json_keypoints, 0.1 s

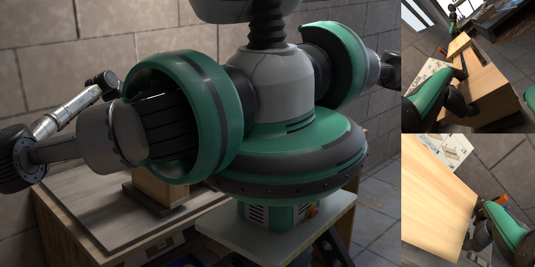R 374 -637 1037, 0 -8 -100, 100 -3 0, 21, tips 16 22 106, 17 73 107, 6 43 74, -10 40 66, -21 40 59. L 409 -51 1040, -3 -18 -98, 2 98 -18, 63, tips 15 -3 124, 24 -81 126, 6 -81 125, -10 -43 56, -22 -42 51. Base. Camera -383 553 1454, 66 -64 -38, -70 -71 -3
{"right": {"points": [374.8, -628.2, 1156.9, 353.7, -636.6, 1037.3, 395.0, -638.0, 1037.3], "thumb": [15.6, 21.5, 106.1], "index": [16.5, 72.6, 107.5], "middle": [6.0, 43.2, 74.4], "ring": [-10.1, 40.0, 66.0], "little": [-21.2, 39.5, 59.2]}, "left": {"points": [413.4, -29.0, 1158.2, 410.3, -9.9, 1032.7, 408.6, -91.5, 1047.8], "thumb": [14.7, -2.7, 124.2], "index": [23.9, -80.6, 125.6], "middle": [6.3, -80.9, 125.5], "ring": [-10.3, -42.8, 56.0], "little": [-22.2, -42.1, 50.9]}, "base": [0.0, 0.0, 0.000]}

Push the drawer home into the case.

{"right": {"points": [375.1, -627.4, 1156.7, 354.0, -635.6, 1037.0, 395.5, -636.8, 1037.0], "thumb": [16.7, 21.0, 106.4], "index": [16.2, 73.2, 108.2], "middle": [6.0, 43.2, 74.1], "ring": [-10.2, 40.0, 66.0], "little": [-21.6, 39.5, 58.7]}, "left": {"points": [410.7, -45.9, 1160.1, 407.1, -37.4, 1035.7, 405.6, -104.2, 1049.9], "thumb": [19.1, -50.4, 115.1], "index": [22.6, -64.1, 122.6], "middle": [5.5, -64.3, 120.3], "ring": [-10.5, -43.1, 56.0], "little": [-21.7, -41.7, 51.2]}, "base": [0.0, -0.1, 0.000]}
